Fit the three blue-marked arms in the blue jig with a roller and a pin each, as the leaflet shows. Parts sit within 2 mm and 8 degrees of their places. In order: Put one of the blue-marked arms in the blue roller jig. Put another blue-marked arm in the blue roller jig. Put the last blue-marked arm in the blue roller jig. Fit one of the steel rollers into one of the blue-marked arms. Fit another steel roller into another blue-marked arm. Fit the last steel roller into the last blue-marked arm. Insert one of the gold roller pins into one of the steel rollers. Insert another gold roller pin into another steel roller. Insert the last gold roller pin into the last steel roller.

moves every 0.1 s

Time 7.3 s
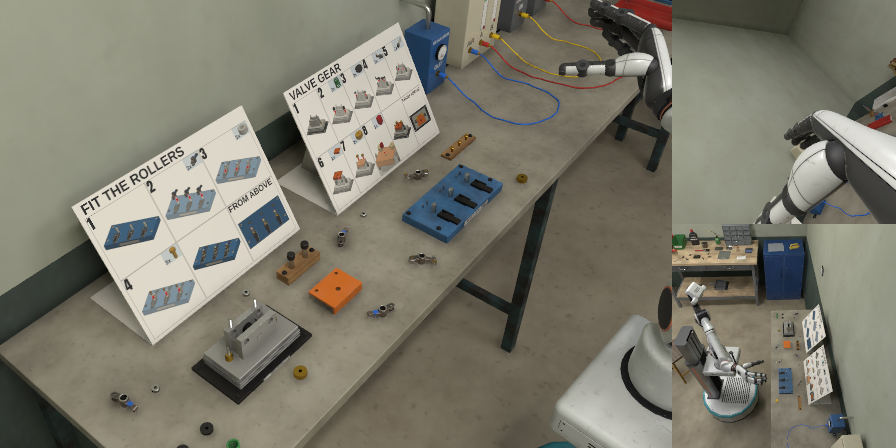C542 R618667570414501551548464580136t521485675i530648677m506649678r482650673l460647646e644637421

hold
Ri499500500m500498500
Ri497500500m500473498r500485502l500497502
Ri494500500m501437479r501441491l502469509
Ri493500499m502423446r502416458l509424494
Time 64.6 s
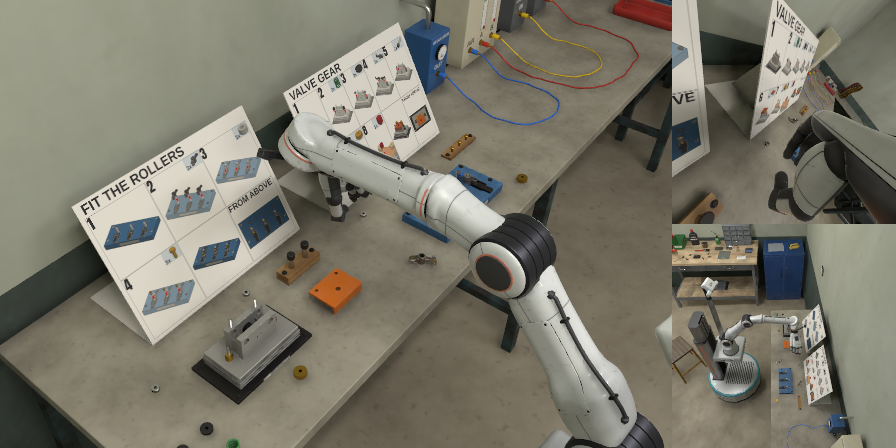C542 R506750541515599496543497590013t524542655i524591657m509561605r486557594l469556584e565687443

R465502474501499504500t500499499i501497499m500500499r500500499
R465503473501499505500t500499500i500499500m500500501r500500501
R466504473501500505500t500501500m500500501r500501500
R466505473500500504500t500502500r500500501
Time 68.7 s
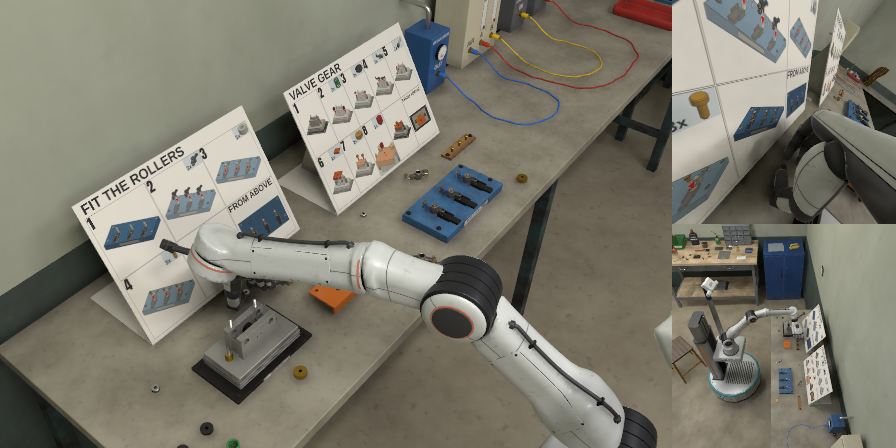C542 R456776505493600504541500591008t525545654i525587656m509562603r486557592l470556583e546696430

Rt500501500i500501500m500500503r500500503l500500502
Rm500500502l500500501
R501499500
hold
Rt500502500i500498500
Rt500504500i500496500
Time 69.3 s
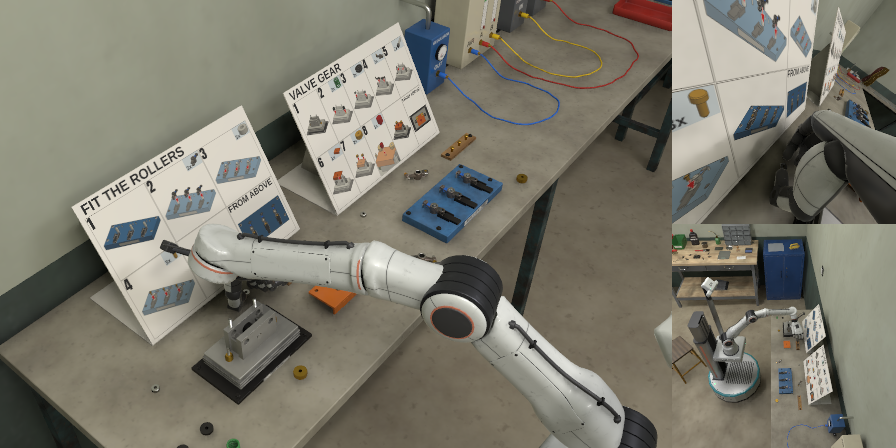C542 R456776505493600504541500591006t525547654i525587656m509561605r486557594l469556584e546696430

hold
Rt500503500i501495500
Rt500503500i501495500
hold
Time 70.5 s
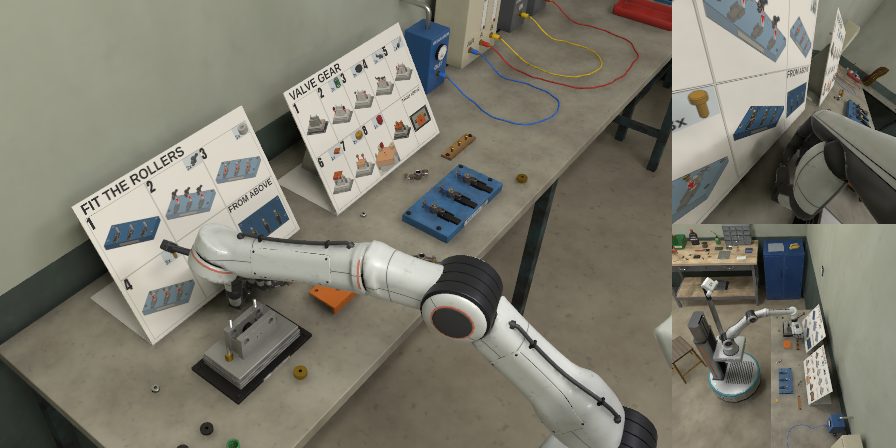C542 R456776505492600504541500591000t524551654i526581656m509562597r486557586l470557578e546696430

R501499500m500500496r499501497l500501497
R501497500m500501496r499501497l500501497
R501495500t500502500r499501498
R502490501t500501500i500499500m500501500r500502499l501500500
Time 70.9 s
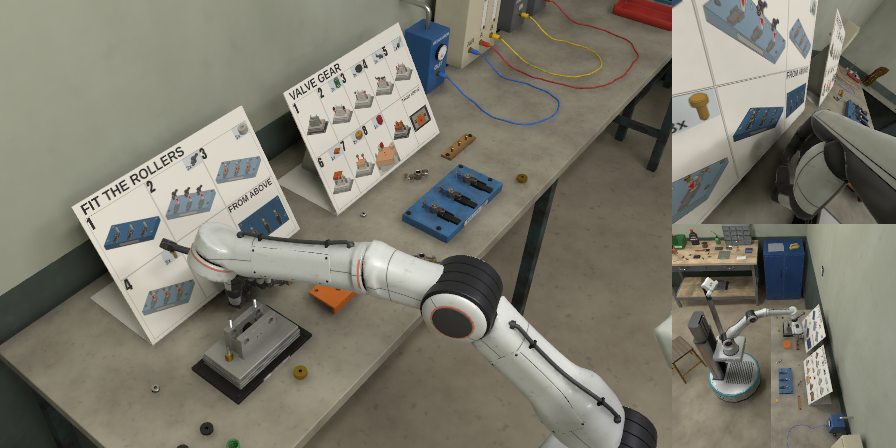C542 R456775505493600504541500591000t524551654i526580656m509563592r486558583l469559575e546696430

R503486501m500500502r500501501l501499502
R507479503500501501500t500502500i500498500m500500503r500500502
R513474505500502501500m500500503
R525470511500503500500r500500501l500499501
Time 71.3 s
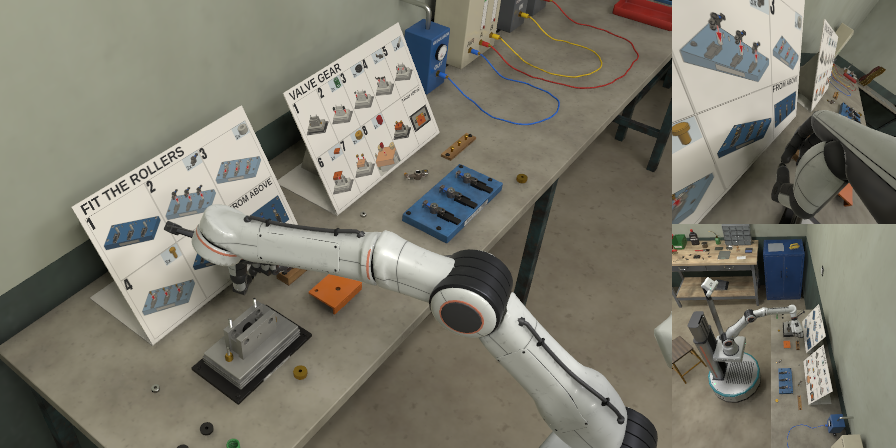C542 R460765507492600504543500590000t524551655i526580657m509562595r486558585l470558577e549693430

R536471516t500503499r500500501
R542475519499503500500i501497499
R546479520t501503499
R547485521500503499500t501504499i501496498r500501499l501501499
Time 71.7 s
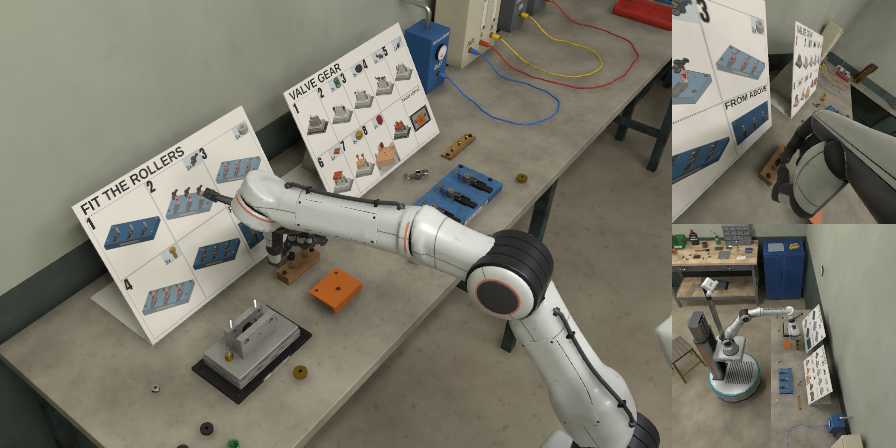C542 R479755515492600504546500589000t524551655i526580657m509563596r486558586l469557577e561683430

R548487521500504499500t501504498m500500498r500501498
R548490521500503499500m500500497r500501497l500501498
R550492522500503499500t501505497i501495497m500500496r499501497l500501497
R549494522500503499500t501505498m500501496r499501497
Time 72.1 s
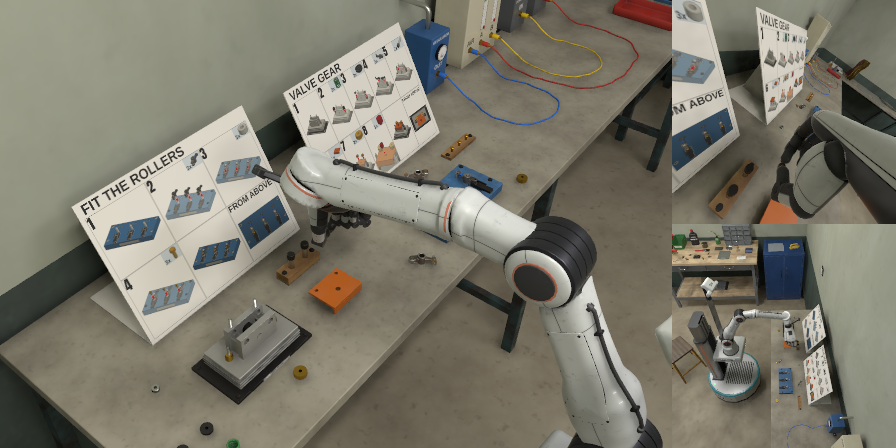C542 R500751525492600504550501586000t525551655i526580657m509563592r486560582l469558575e573677429

R548495521501503500500r500501497l500501498
R548497521501503500500m500501498r500501498l500501498
R549498522501503499500
R550500522500503499500
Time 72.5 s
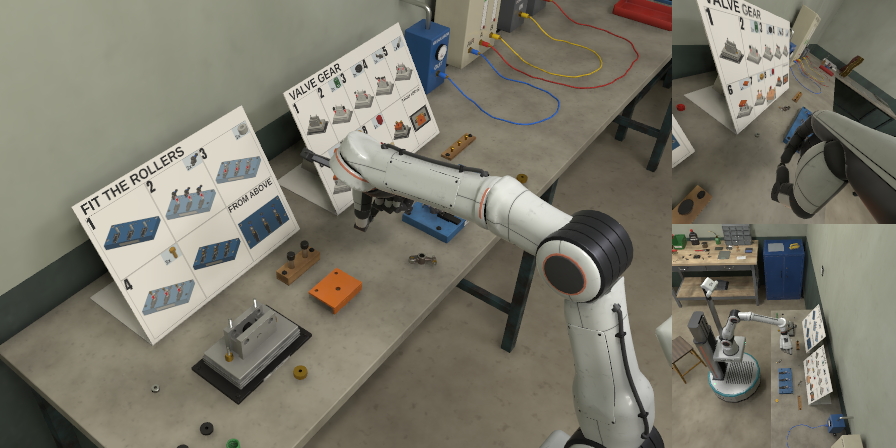C542 R521751535492600505554501584000t525551655i526580657m509564590r486561580l469560572e584672428

R548502521500503499500
R549504521501504499500
R549505521501504499500
R548508521500503499500
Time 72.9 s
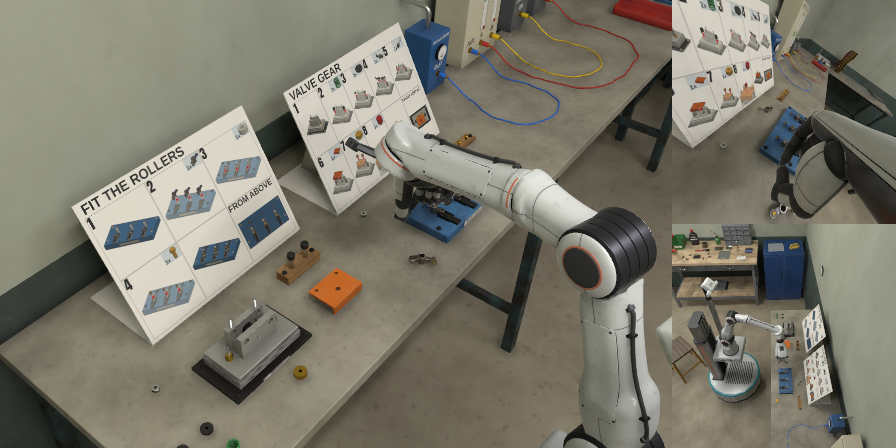C542 R543753544492600505558501582000t525551655i526580657m509564590r486561580l469560572e590671428

R548511521500503499500
R547515520501503500500
R543518518501503500500
R533520514501503499500
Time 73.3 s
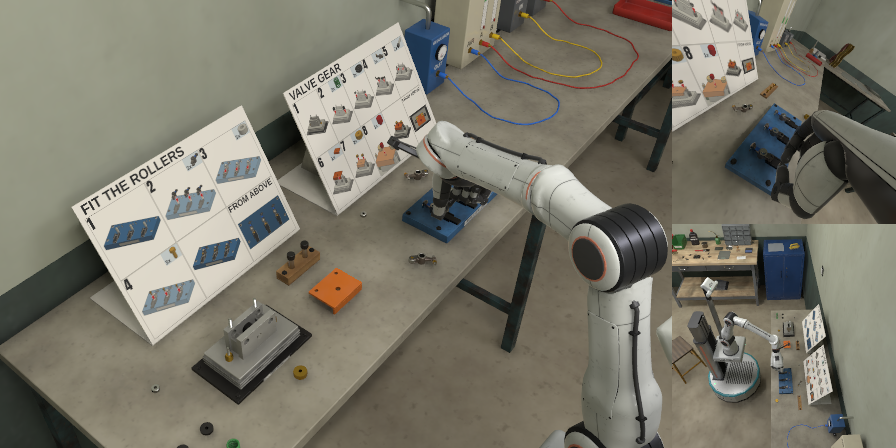C542 R562761553492600504561501579000t525551655i526580657m509564590r486561580l469560572e595671430

R520520509501503499500
R511516505
R505511502501502499500i500496498r500501499
R501505500
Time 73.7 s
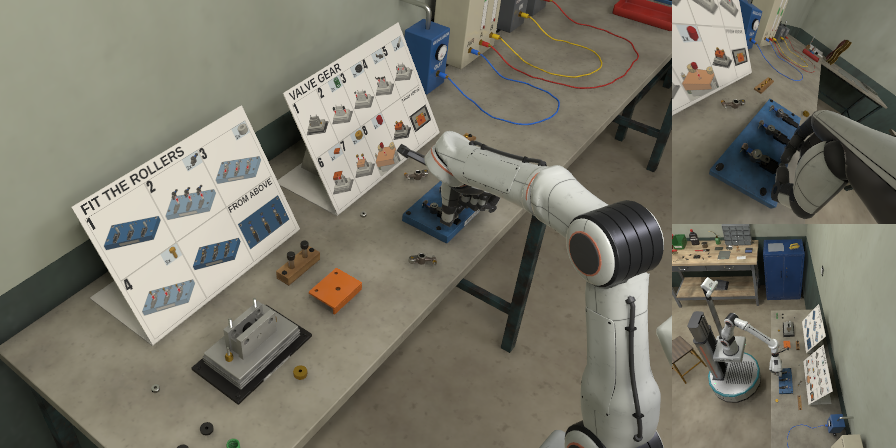C542 R567767555493600505563501577000t525551655i526580657m509564590r486561580l469560572e595672433

R500503499t500504498i500497499m500500501r500500501l501499501
Rt500503498i500498499m500499503r500499503l501499503
Rm500499505r500498504l501498504
R500499499r500499504
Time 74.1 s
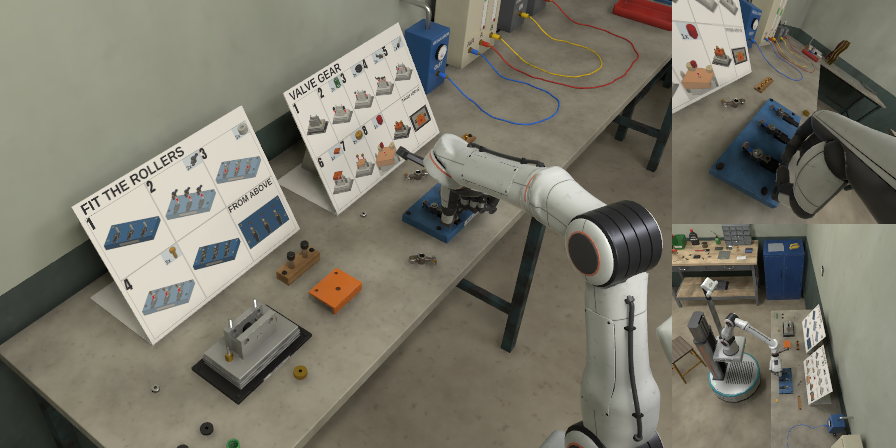C542 R567768555494600505563500577000t525552654i526580657m509563593r486559583l469558575e594672433

Rm500500503l501499502
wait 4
Rm500500501r500499501l500500501
R500499499
hold
hold
R500499499
hold
R500500499t500502500
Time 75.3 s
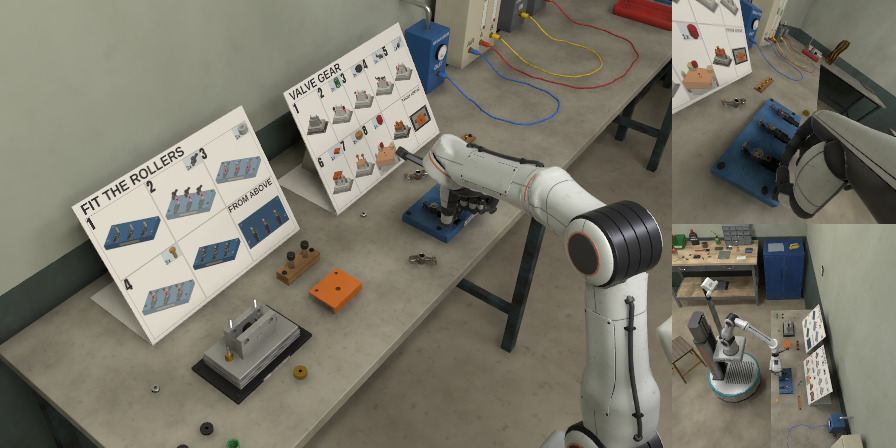C542 R566768555494600505563500577000t525552654i526581657m510563596r486558586l469557578e594672433

R501501499t500501500i500499500
R501502498t500499500i500501500
Rt500498500i500502500
Rt500497500i500503500
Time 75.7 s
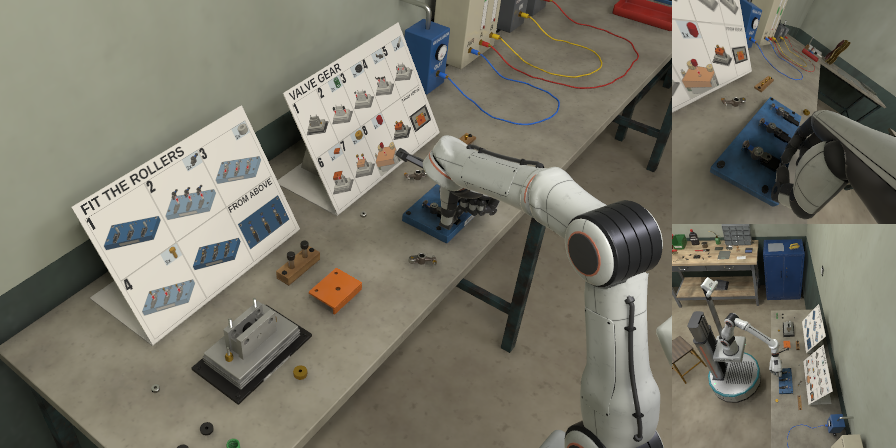C542 R566769554494600505563500577000t524551655i526581657m510563596r486558586l469557578e594672433

Rt500497500i499503500
Rt500497500i499504500m500500503r500500503l500500502
R502499498m500498505
R504499496m499499507l500500502
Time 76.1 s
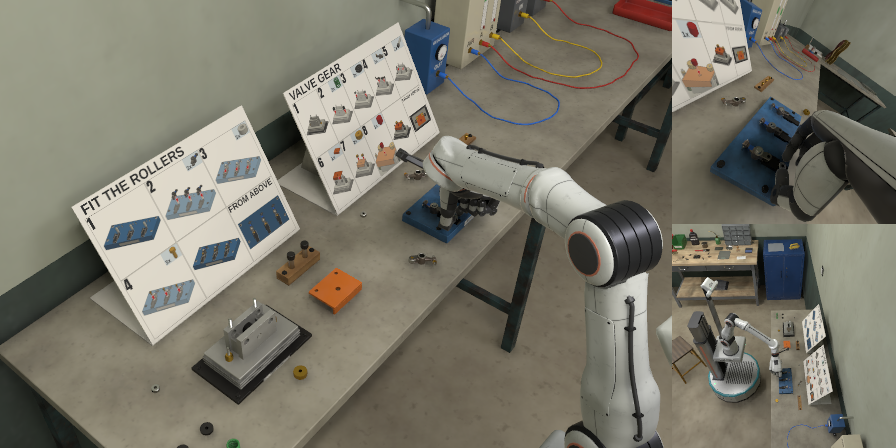C542 R567769554494600505563500577005t524547655i525586657m510562599r486558588l469557579e594672433

R506499494m499499505r500500503l500500502
R507498494i500500499l500500502
R507498494m500501502r500500503l501500502
R506499494m500501502r500499502l501500502
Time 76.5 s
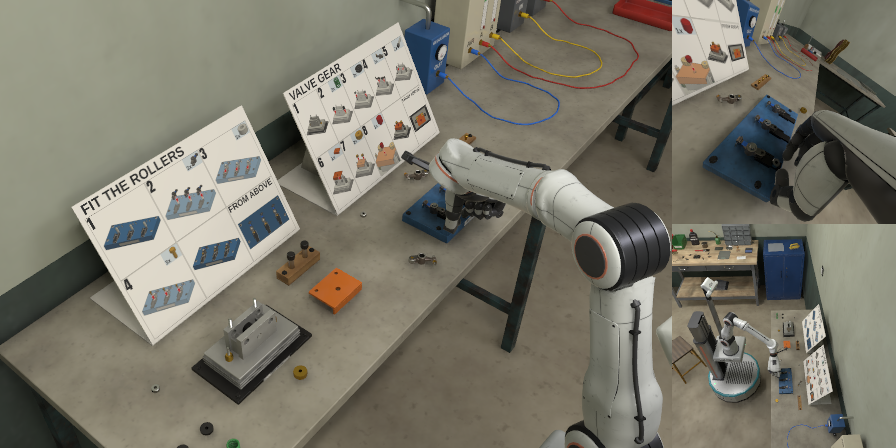C542 R569768552493600505563500577006t524547655i525587657m509561604r486558591l469557582e596670430

Rr500499502
Rr500499502l500499502
hold
R501499499
Rt500503500i500497500l501499501
